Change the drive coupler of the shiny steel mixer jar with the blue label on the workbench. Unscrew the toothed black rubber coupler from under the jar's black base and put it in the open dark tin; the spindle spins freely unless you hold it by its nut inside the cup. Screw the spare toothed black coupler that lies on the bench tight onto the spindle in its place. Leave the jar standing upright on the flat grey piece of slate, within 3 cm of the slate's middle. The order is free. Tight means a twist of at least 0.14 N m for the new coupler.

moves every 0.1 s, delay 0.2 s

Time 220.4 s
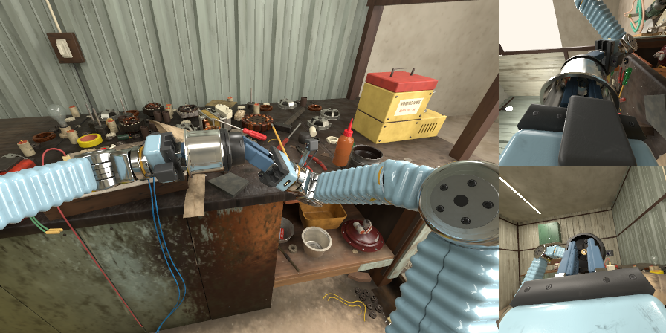C534 R491549347424438482484491598021e564542297 L481552346598492517505598517020e410537259

R497497494513499501504 L505498498480501497500
R501496496 L502499498
R505496498
R510496500 L501499499503500502500
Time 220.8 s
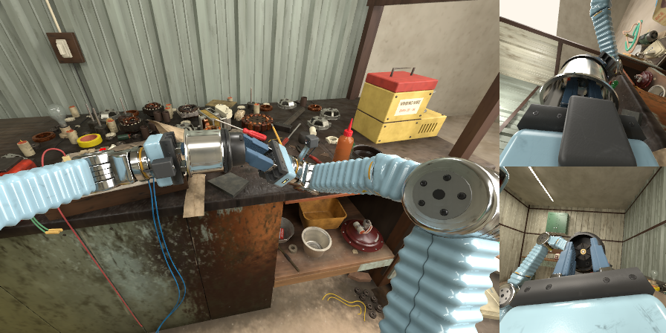C535 R491550347425441471484473595027e563544300 L481551345598492518510599489020e411537258

R514498501 L500498499522500505500
R515499502500499499492 L500497499543500508500
R510499501495496494500 L500498499555500509500
R503500500489492489500 L500498499556500509500
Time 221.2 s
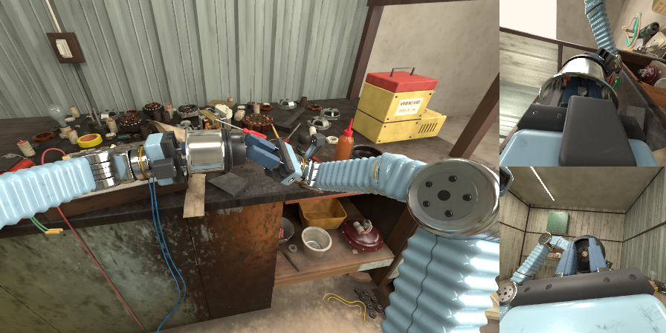C534 R496549347425441470483473595017e565544299 L481552345598493516503598519020e411537259

R501500499485490487500 L499498498556500510500
R500500499484490486500 L500498498557500510500
R500500499484491486500 L500497499557500510500
R500500499484492487500 L500498499556500510500
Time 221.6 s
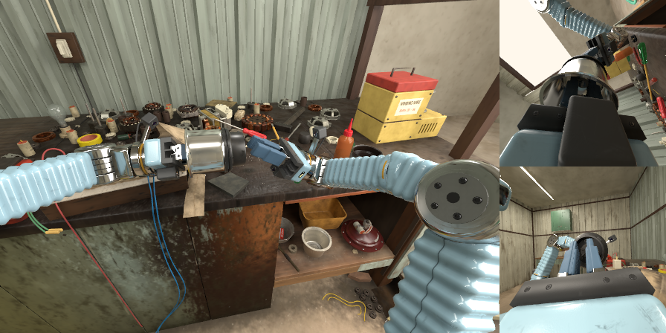C535 R497549347420448470470492595017e566543297 L481552345599496512493563578020e410538260

R501499500483493487500 L500498498556500510500
R501499499483493486500 L500498498556500510500
R500500499483493487500 L500498499556500510500
R500500499483494487500 L500498499556500510500
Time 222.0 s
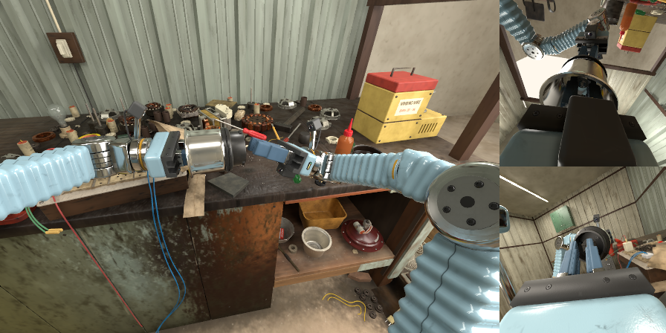C535 R497550347413458472460525588017e567541293 L481551345599502510490475596020e410538260

R500500500482494487500 L500499499556500510500
R501499499482495487500 L500499498556500510500
R500499499482495487500 L500499499556500510500
R500500499482496487500 L500498498556500510500
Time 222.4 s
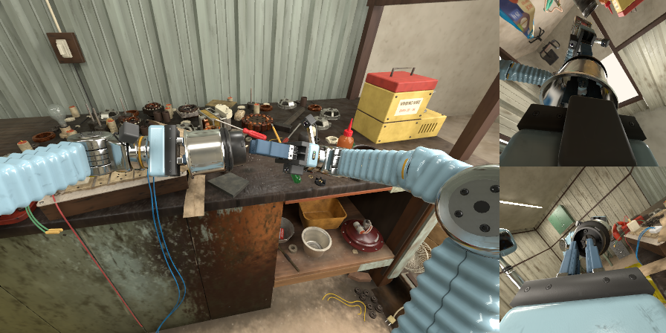C534 R497550348409467474459550576017e567540291 L481552345599506514497418557020e410537259

R500500500482496487500 L500498499556500510500
R500499499482497488500 L500498499556500511500
R500500499482498488500 L500499499556500511500
R501500499481498488500 L499498499556500510500
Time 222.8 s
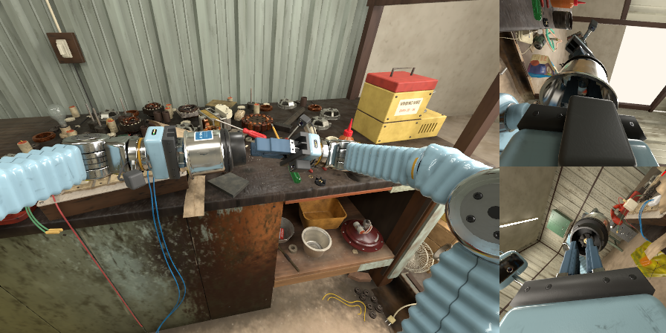C534 R497551348406477475467575557017e567539288 L481552345598507519511403480020e411537255

R501500499481499488500 L499498500556500510500
R500500500481499488500 L500498500556500510500
R500499499481500488500 L500498499556500510500
R500500500480500488500 L500498499556500510500
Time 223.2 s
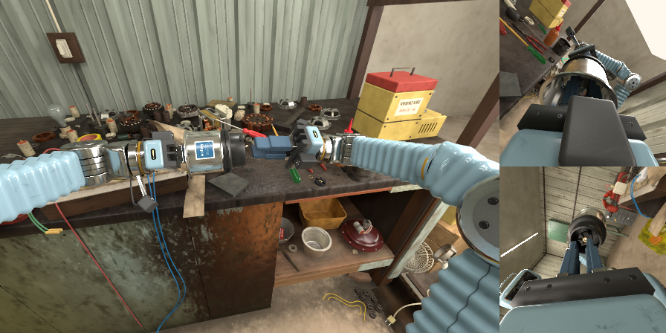C534 R498552348403488478482594530017e568538284 L481552345597503524523458412020e411536253

R500499499480501489500 L500498499556500510500
R500500499482501490500 L500498500556500510500
R500499499489501493500 L500498499556500510500
L500498499553499509500
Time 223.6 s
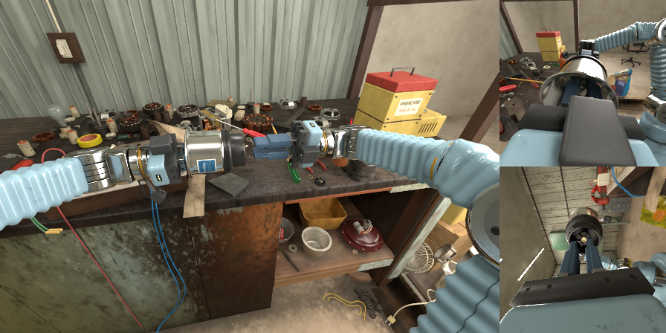C534 R498552348402497481496600505017e568537282 L481552345597498524524528407020e411536253

L500498499535499506500
hold
R500499499500500500500 L500498499503500500500
hold
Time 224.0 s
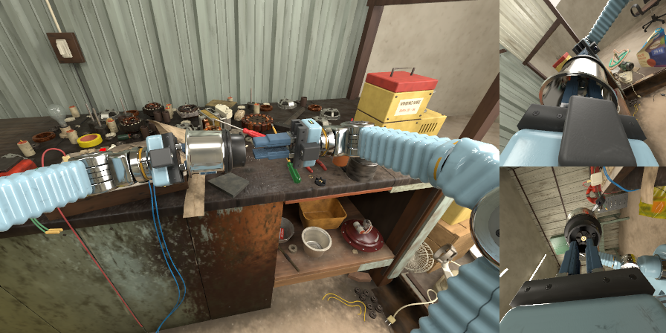C534 R498552348402500482500600499017e568537281 L481552345597494522519578440020e410537255

hold
hold
R493498497 L500497498500499499500
R487498496 L500496497501499498500
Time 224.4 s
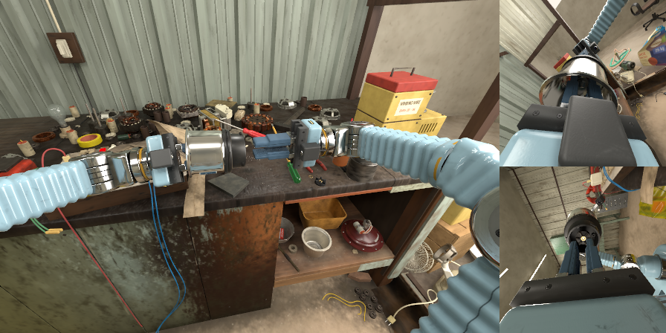C534 R498552348402500482500600498017e568537281 L481552345597494522519578441020e410537255

R484498495 L499496498501499498500
R484499496
R487499497
R490498498
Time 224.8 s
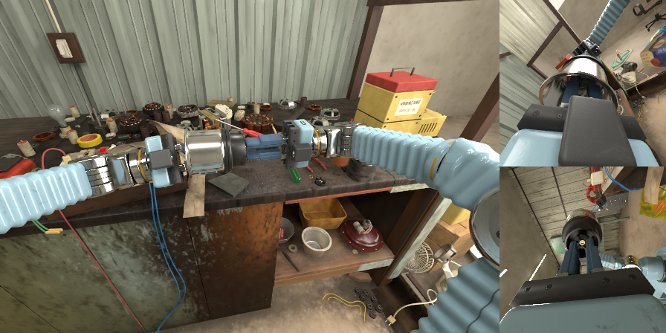C534 R493552347402500481500600499017e567537281 L481551345597492524521578442020e410537255

R492498497
R492498497504500501500 L502498498496501499500
R493498497523500504500 L504498498478501496500
R494499497543500507500 L505498499458501492500
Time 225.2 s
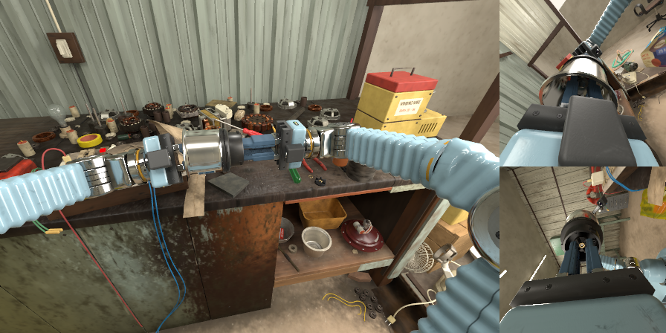C534 R489552347402500482500600499017e567537281 L480551345597491524522578441020e410537254

R495499497554499509500 L506498499447501490500
R494499497556499510500 L506498499444501490500
R494499497556500510500 L506498500444501490500
R495498497557500510500 L506498499443501489500
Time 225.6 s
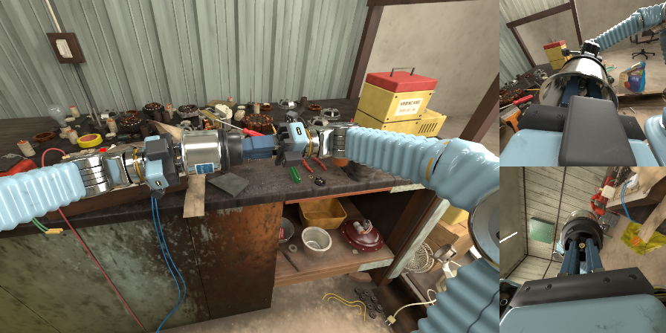C534 R489552347402501482490583555017e567537281 L480551345596496528528529408020e411536252

R495498497558500510500 L506498500443501489500
R495499497557499510500 L506498500444501489500
R494499497556499510500 L506498499444500489500
R494499497557499510500 L506498499443500489500
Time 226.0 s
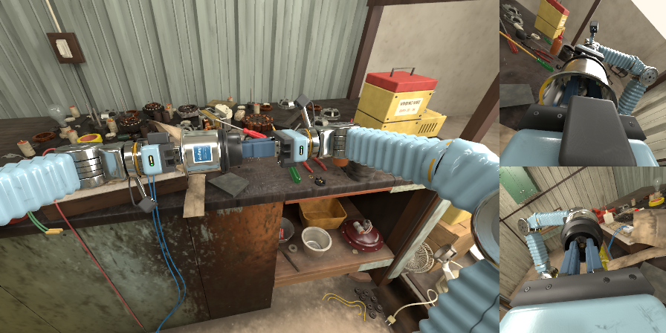C534 R489552347401500483483506598017e567537280 L480552345596506526525442422020e411536252

R495499496557499510500 L506497499444501489500
R495500497558500509500 L506498499444501488500
R495500497557500509500 L506498499445500488500
R495499497557499509500 L506497498444500488500
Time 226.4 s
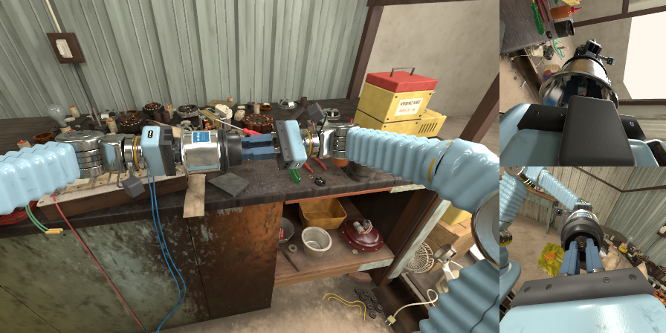C534 R489552347401500484487439578017e567537280 L480552345597511521515403480020e411536254

R495499497556499510500 L507497498444500488500
R495500497557499510500 L507497499444500488500
R494500497557499510500 L506497498444500488500
R494500497556500510500 L506496498444500488500
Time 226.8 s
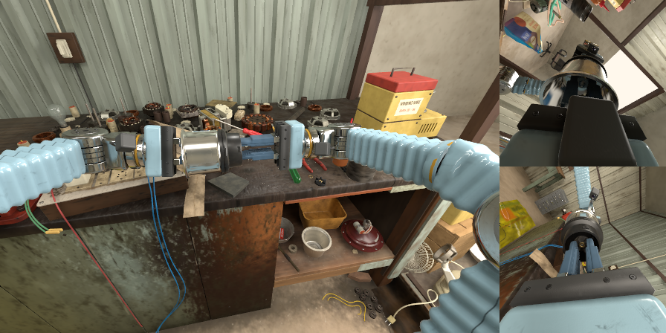C534 R489552347401499484501400499017e567537280 L480552345599509512500423564020e410538259

R495499497556500510500 L507496498444500488500
R495499497557500510500 L507496498444500488500
R494500497557499510500 L507496498444500488500
R494500497557500510500 L507496498444501488500
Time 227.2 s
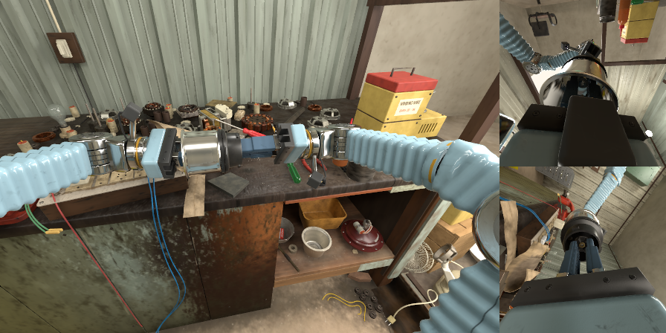C534 R489552347401499483513432428017e567537280 L480552345600502508492493599020e410538262

R494499497558500510500 L507496498443501488500
R494499496557500510500 L507496498443500489500
R494499497557500510500 L507496498443500489500
R494499497557500510500 L507497498443500489500
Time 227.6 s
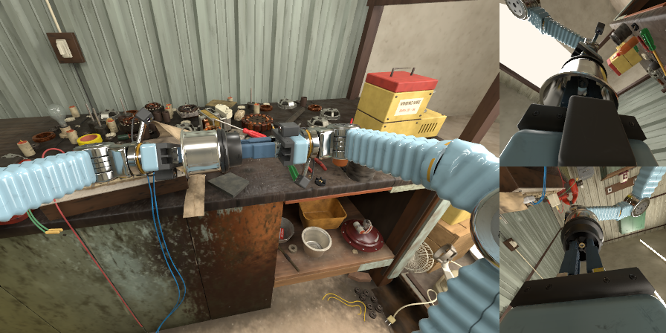C534 R489552347402499482518507402017e567537281 L480552345599494510497568573020e410538261

R494499497556500510500 L507497499444500489500
R494498497553500510500 L507497499448501490500
R494498497535500507500 L507497499466501493500
R494498497514500503500
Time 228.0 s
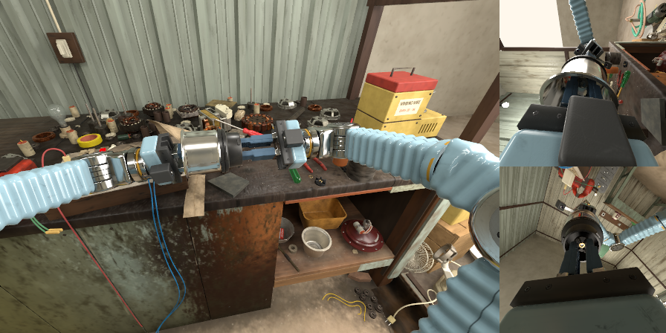C534 R489552347402500482513570430017e567537281 L480552345598490516508599512020e410537259

hold
L506498498499501500500
hold
hold
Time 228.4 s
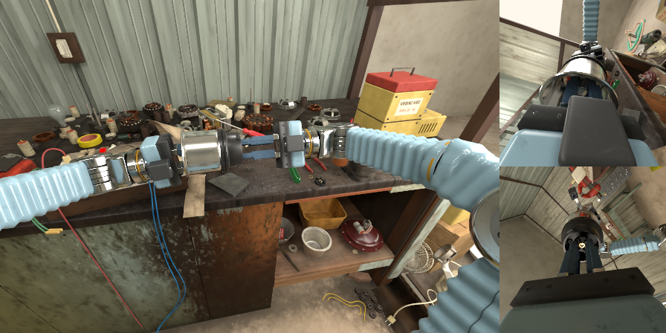C534 R489552347402500482510584447017e567537281 L480552345598489518512599492020e411537257

R494498497
R497498497
R501498498
R506498499
R509498501
R511498501489500498507 L502498499512500502500
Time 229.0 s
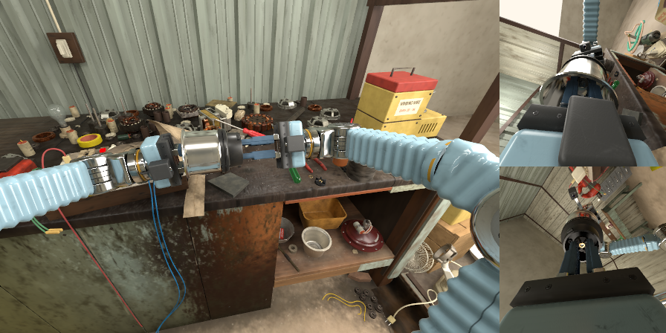C534 R490552347402500482510584446017e567537281 L480551345598490518512599491020e411537257

R509499501468500494500 L501498499533500506500
R507499501451500491500 L500499499549500509500
R506498501446500490500 L500499499554500509500
R507498500445500490500 L500499499555500509500
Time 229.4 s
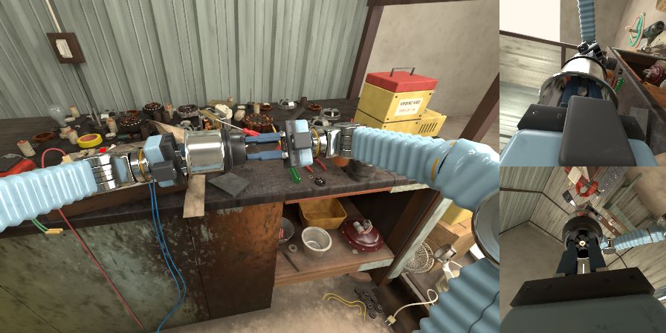C534 R493552347402500482513571431024e568537281 L481551345598490516508599512020e411537259

R507498500445500490500 L500498499555500509500
R505499500445500490500 L499499500554499510500
R502499499446500490500 L499499500554499510500
R500499499445500490500 L500498500555500510500
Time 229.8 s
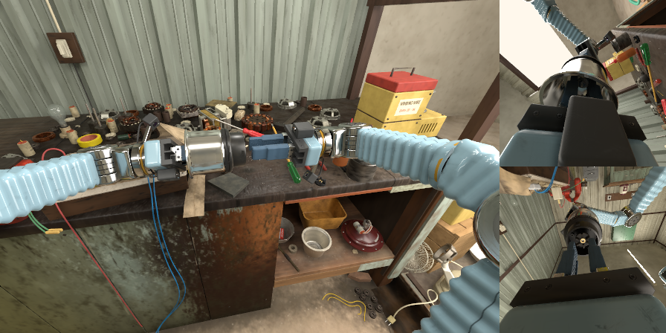C534 R497552348402499483517489402024e568537280 L481552345600495508496553584020e410538262

R500498499445500490500 L500498499555500509500
R500499499446500490500 L500498500554500509500
R500498499445500490500 L499498499555500510500
R499499499445500490500 L500498499555500510500
